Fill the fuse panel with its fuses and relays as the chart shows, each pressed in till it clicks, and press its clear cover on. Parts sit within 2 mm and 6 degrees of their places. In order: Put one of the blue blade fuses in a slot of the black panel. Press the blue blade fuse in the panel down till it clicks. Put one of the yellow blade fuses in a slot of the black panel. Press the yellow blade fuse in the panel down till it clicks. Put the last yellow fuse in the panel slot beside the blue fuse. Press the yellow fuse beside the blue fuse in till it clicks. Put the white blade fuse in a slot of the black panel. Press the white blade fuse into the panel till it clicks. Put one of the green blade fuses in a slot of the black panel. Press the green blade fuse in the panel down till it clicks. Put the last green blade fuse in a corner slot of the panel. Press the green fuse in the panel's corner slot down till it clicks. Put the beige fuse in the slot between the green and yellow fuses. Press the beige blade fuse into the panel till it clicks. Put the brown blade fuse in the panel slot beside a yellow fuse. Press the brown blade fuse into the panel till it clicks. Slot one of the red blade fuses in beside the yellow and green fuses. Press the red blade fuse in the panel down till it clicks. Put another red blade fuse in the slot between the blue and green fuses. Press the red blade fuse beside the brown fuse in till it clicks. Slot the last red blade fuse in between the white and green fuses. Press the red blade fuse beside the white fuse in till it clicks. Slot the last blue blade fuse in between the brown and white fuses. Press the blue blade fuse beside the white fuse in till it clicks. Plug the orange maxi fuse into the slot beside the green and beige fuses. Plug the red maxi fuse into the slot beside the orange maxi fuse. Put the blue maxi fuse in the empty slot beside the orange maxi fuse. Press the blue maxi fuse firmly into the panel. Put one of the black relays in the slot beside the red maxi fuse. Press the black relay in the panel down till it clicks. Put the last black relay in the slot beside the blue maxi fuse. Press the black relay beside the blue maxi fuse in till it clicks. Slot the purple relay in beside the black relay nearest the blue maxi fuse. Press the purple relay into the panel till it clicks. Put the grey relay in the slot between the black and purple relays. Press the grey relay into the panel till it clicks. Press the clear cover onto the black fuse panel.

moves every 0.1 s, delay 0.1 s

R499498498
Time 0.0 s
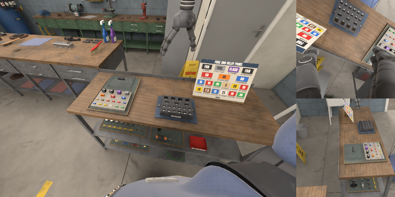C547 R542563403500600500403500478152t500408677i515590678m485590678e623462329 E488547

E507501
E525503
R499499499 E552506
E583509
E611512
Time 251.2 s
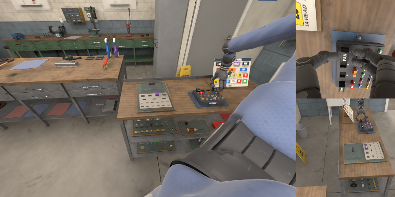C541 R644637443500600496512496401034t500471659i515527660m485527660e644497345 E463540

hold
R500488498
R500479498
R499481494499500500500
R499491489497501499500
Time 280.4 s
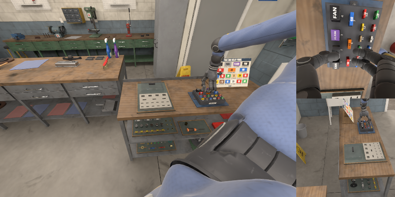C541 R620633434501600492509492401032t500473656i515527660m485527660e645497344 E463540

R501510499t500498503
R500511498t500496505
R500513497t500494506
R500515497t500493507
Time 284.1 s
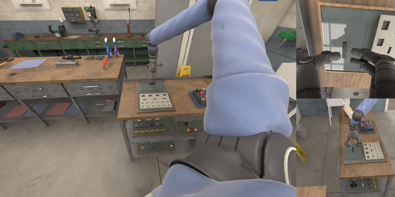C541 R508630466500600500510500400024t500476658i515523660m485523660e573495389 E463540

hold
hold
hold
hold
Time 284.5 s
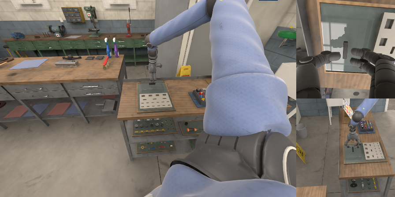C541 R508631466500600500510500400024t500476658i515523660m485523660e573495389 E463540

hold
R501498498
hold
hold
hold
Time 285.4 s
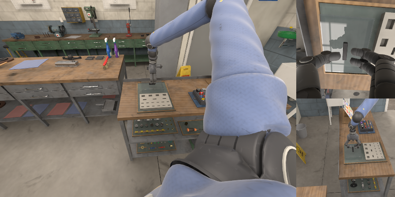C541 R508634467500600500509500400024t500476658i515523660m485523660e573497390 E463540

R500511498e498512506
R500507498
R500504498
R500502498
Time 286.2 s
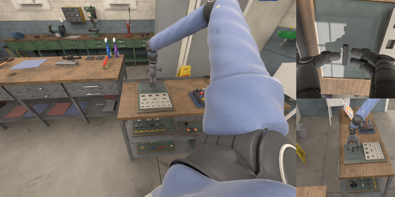C541 R508640467500600500509500400023t500476658i515522660m485522660e573500392 E463540

Ri500495500m500495500
Rt500503500i500495500m500495500
Rt500503500i500495500m500495500
Ri500495500m500495500
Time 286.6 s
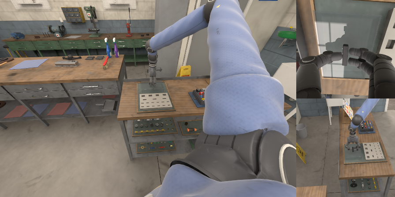C541 R508640467500600500509500400014t500481658i515517660m485517660e573500392 E463540

Rt500498500i500495500m500495500
Rt500502498i500497498m500497498
Rt500511494i500492495m500492495
Rt500519489i500487492m500488492
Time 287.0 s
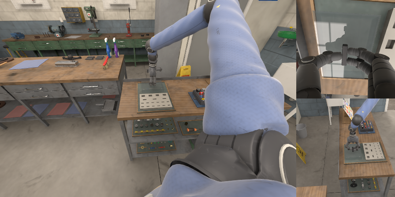C541 R508640467500600500509500400009t500481658i515513660m485513660e573500392 E463540

Rt500519488i500486491m500486491
Rt500519488i500484491m500484491
Rt500519489m500484492
hold
hold
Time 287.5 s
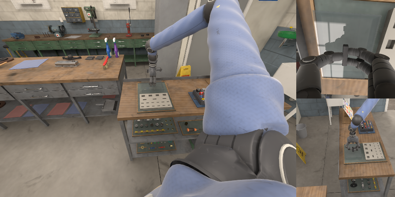C541 R508640467500600500509500400007t500483657i515513659m485513659e573500392 E463540

R500488499
R500477499
R499469498
R501464498
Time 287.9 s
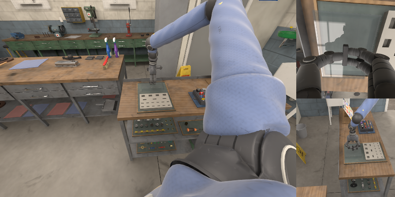C541 R508632466500600500509500400007t500483658i515513660m485513660e574496389 E463540

R507464496
R514467494
R527479489
R539491484
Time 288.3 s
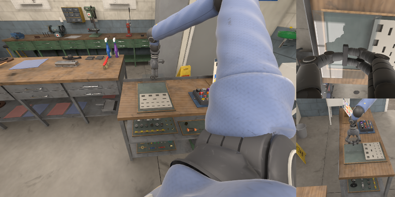C541 R515620464500600500509500400007t500483658i515513660m485513660e581489384 E463540

R548497482e543506487
R553498481e546509485
R554498479e546509483
R552497479500500499500
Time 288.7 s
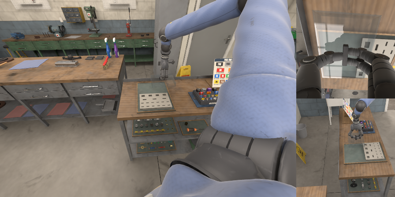C541 R537620457499600500509500400007t500483658i515513660m485513660e603492376 E463540

R551497480
R551497481
R549497482
R546498482
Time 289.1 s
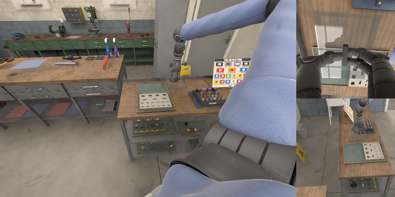C541 R558620450499600501509501400007t500483658i515513660m485513660e622496366 E463540

R546498482e521494478
R547497482e507473475
R549495481e504469474
R552496480e513482473
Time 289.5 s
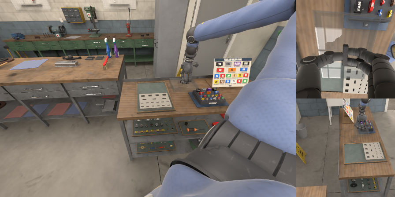C541 R579620442500600500509500400007t500483658i515513660m485513660e630488354 E463540

R554497480e519493474
R554499480
R554498480
R553497480
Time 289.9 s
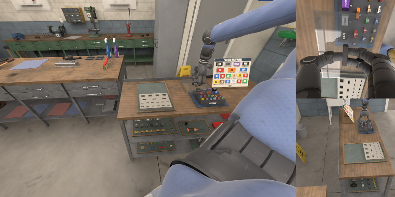C541 R599620436499600500509501400007t500483658i515513660m485513660e637485344 E463540

R550496481
R547497484
R540501489
R528510494
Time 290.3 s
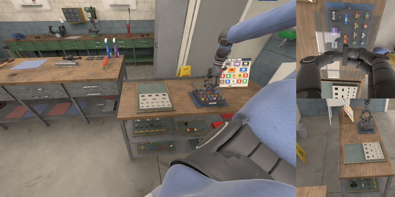C541 R623621429499600500509501400007t500483658i515513660m485513660e644482331 E463540

R515516497
R506516498
R501512498
R499505498
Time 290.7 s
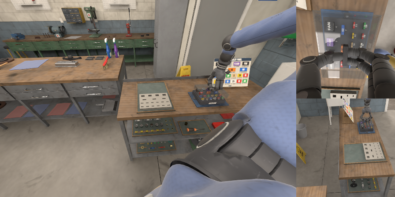C541 R627628428500600500509500400007t500483658i515513660m485513660e645485332 E463540

hold
hold
hold
hold
hold
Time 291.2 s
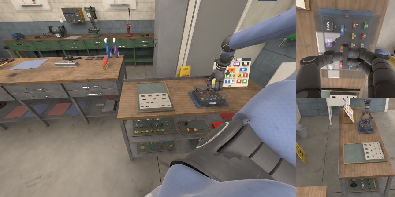C541 R627629428500600500509500400007t500483658i515513660m485513660e645485333 E463540

Rt500518489m500483490
R499497499
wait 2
R500500499
R500502499
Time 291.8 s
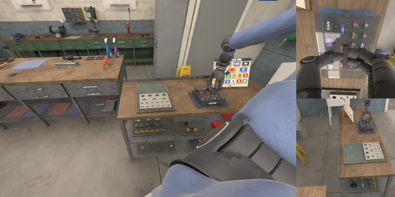C541 R627629429500600500509500400007t500483658i515513659m485513660e645485333 E463540

R500503499
R499503498
R499504498
R500505499
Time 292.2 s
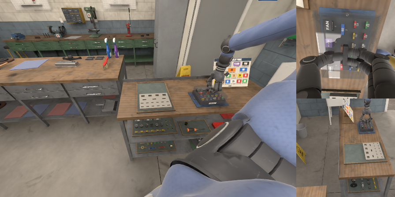C541 R627631429500600500509500400007t500483658i515513659m485513660e646487334 E463540

R500506499
R499507498
R500512498
R500515499m500484492
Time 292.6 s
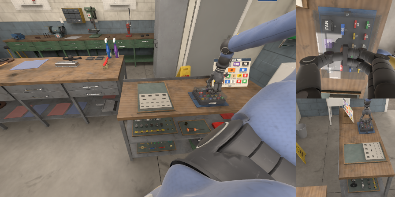C540 R627632429500600500509500400007t500483657i515513659m485513659e646488335 E463540

R500516499
R499516499
hold
R499516498
hold
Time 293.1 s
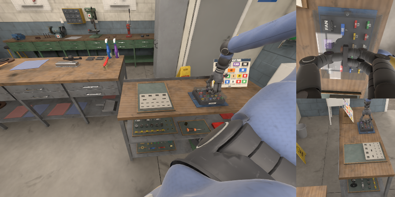C540 R628633430500600501509501400008t500483656i515514658m485514658e647489336 E463540

hold
R499508498
R499502498
R499498498
R499495498
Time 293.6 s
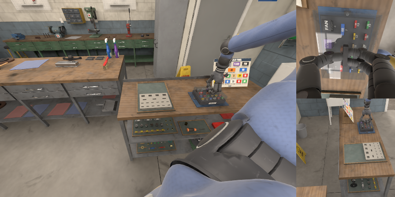C541 R627632429500600500509500400007t500484657i515514659m485514659e646488335 E463540

R499495498
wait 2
R499498498
R499500499t500514491i500487493m500487493
Rt500505497i500495498m500495498
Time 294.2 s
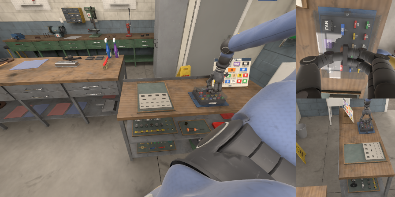C541 R627632429500600500509500400007t500483658i515513660m485513660e646487334 E463540

Rt500499500i500501500m500501500
Rt500498500i500502500m500502500
Rt500497500i500503500m500503500
Rt500496500i500504500m500504500
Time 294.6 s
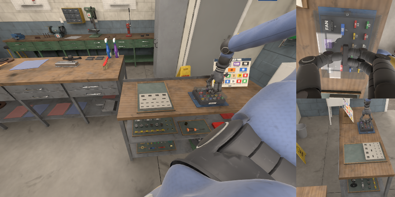C541 R627632429500600500509500400012t500481658i515516660m485516660e646487334 E463540

Rt500493501i500508500m500508500
R500499498t500496501
Ri500504500m500504500
hold
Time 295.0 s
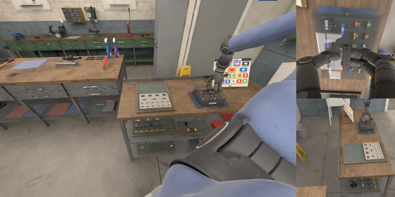C541 R627633429500600500509500400025t500475659i515523660m485523660e646487334 E463540

R500497498t500501500
R500490499
R500480498t500497500i500504500m500503500
R499468496t500488501i500512501m500512501
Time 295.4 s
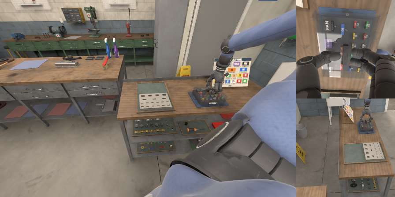C541 R627629428500600500509500400025t500476659i515523660m485523660e645485332 E463540

R499460494t500485507i500517509m500517509
R500458488t500487508
R501459482
R502462478
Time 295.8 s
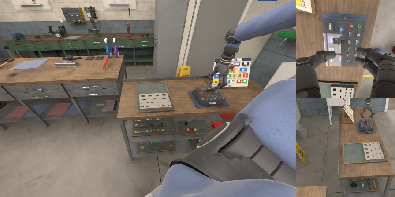C541 R627612424500600501509501400057t500460666i515540668m485540668e643475323 E463540

R502466477
R501474481
R500482487
R500491493
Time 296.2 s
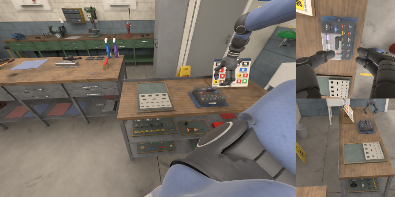C540 R628601417500600501509501400058t500459667i515540669m485540669e642468314 E463540

Rt500499500
hold
hold
hold
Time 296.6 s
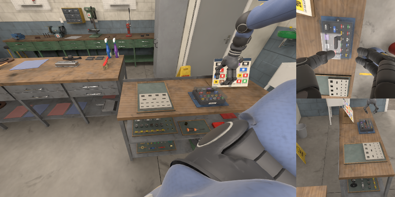C541 R628600416500600500509500400059t500459667i515540669m485540669e642467313 E463540

hold
hold
hold
hold
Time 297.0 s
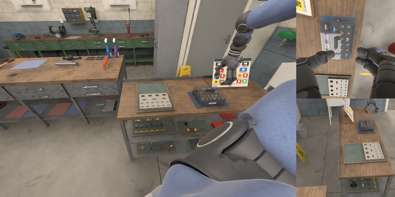C541 R628600416500600500509500400059t500459667i515540669m485540669e642467314 E463540

hold
hold
hold
hold
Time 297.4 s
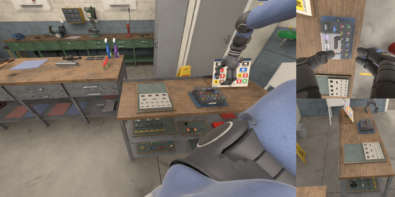C541 R628600416500600500509500400059t500459667i515540669m485540669e642467314 E463540

done
